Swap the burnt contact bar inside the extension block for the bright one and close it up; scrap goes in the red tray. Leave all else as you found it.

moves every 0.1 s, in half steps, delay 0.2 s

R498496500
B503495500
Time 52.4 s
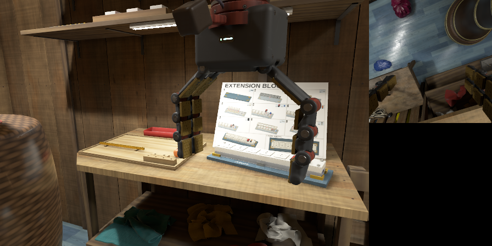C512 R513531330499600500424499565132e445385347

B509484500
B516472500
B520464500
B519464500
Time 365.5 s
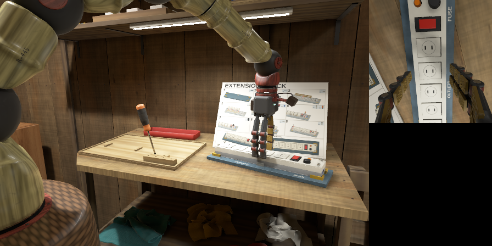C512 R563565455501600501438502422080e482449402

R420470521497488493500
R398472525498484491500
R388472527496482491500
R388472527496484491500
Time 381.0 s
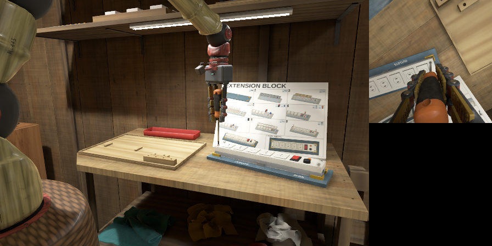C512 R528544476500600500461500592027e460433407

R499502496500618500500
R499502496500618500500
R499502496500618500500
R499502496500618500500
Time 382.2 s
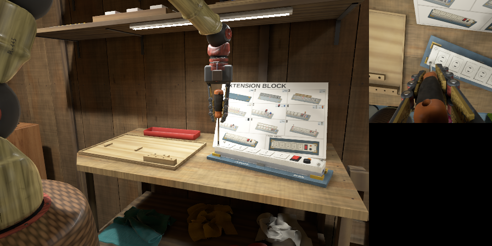C512 R528543476500600500597500476027e460433406

R498496498500390500500
R500498500500386500500
R500496498500386500500
R500496498500386498500
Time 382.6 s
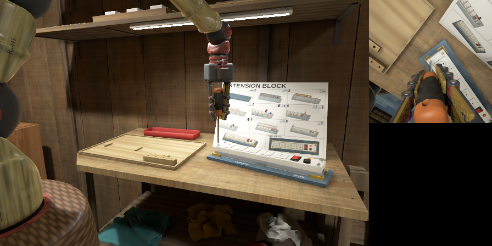C512 R528542476500600500592500540027e459432406

R500496498500386498500
R498496498498384500500
R498496498498384500500
R500496498500386500500
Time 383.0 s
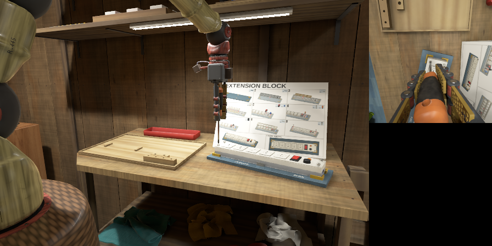C512 R528542476500600500519500598027e459432406

R500496498500386500500
R498496498500384500500
R498496498498384500500
R498496498498386500500
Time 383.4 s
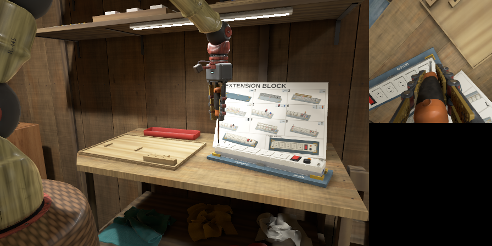C512 R528542476500600500446500584027e459432406

R498496500500386500500
R498496500500386500500
R500496498500384498500
R500496498500384498500
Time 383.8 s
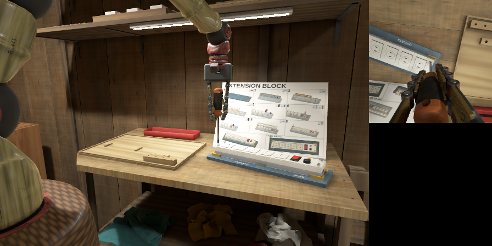C512 R528542476500600500400500504027e459432406

R499496496500386500500
R497498495500386500500
R498498498500384500500
R498496498498392500500
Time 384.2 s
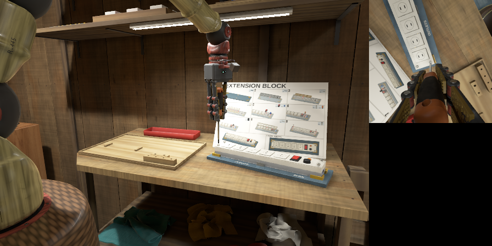C512 R528542476500600500432500426027e459432406

R498496498500434500500
R500496498500476500500
hold
hold
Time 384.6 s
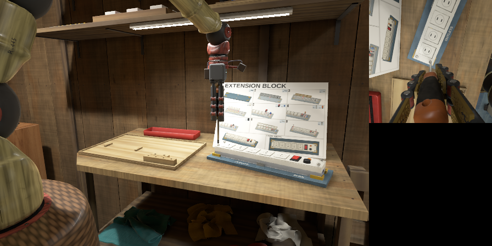C512 R528542476500600500478500402027e459432406

R498504498
R498512500502508500500
R498510500502548500500
R498502498500592500500
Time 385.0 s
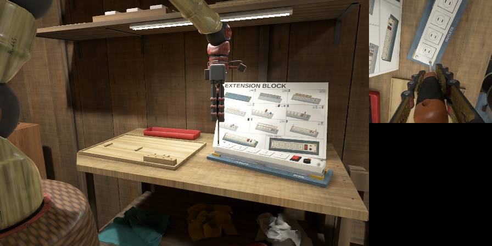C512 R528544476500600500476500403027e460433406

R500502498500612500500
R500502498502616500500
R500502498502618500500
R500502498502618500500
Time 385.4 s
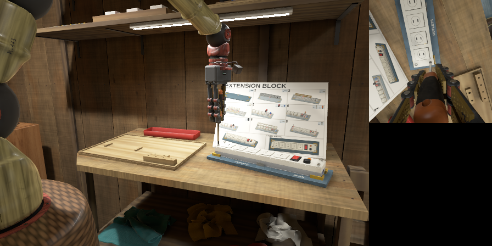C512 R528544476500600500416500446027e460433407

R500502498502618500500
R501502496502616500500
R499502496500616500500
R499502496500618500500
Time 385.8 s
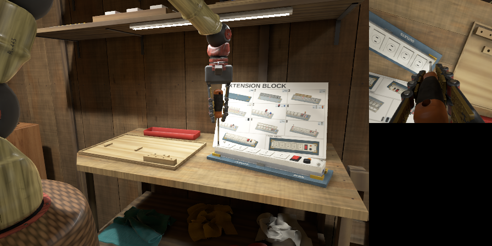C512 R528544476500600500404500529027e460433407

R499502496502618500500
R499502496502618500500
R499502496502618500500
R499502496500616500500
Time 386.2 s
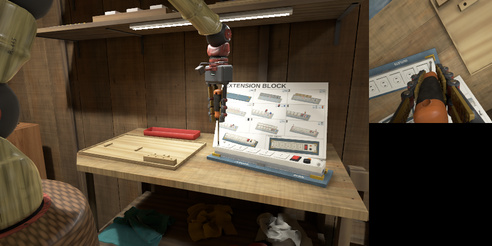C512 R528544476500600500461500592027e460433407

R499502496502616500500
R499502496502618500500
R498502498502618500500
R498502498500618500500
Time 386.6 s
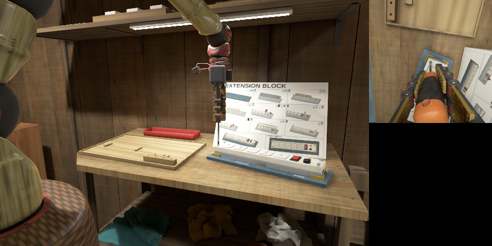C512 R528544476500600500545500589027e460433407

R498502498500618500500
R498502498502618500500
R498502498502616498500
R498502498502608498500
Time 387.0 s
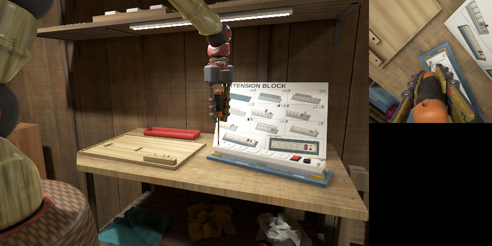C512 R528544476500600500598500522027e460433407

R498494498500564500500
R498486498500510500500
R498484498500452500500
R499488496500408498500
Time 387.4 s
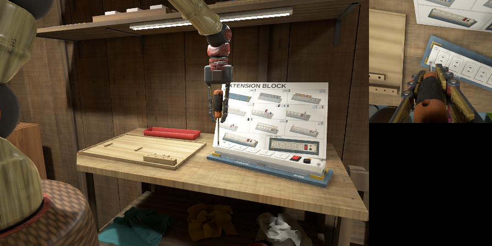C512 R528544476500600500597500476027e460433406

R501494496500390500500
R500496498500386500500
R500498498500386500500
R500498498500386500500
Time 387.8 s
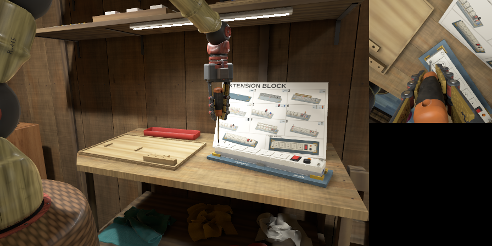C512 R528542476500600500592500540027e459432406

R498496498498386500500
R498496498498384500500
R500496498500384500500
R500496498500386500500
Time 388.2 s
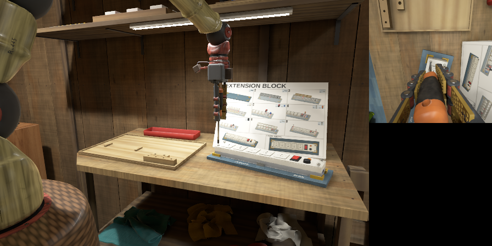C512 R528543476500600500519500598027e459432406

R500496498500386500500
R498496500500384500500
R498496500500384500500
R498496498500386498500
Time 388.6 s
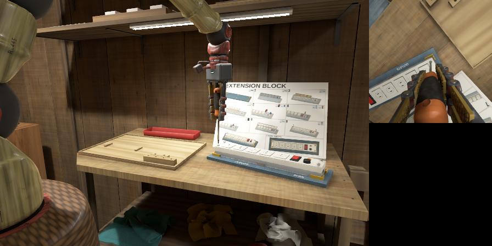C512 R528543476500600500437500578027e460432406

R498496498500386498500
R498496498498386500500
R498498498498384500500
R498498498500384500500
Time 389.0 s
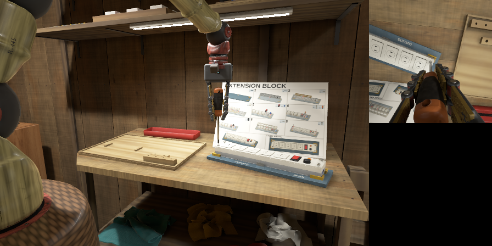C512 R528542476500600500400500504027e459432406

R498496498500386500500
R498494498500386498500
R498496498500384498500
R498496498500392500500
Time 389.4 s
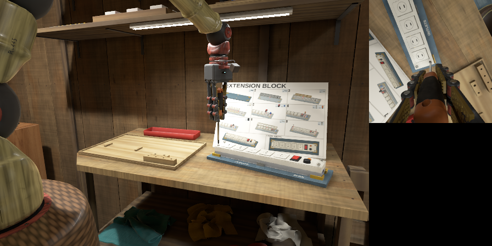C512 R528543476500600500432500426027e459432406

R498498498500434500500
R500498498500476500500
hold
hold
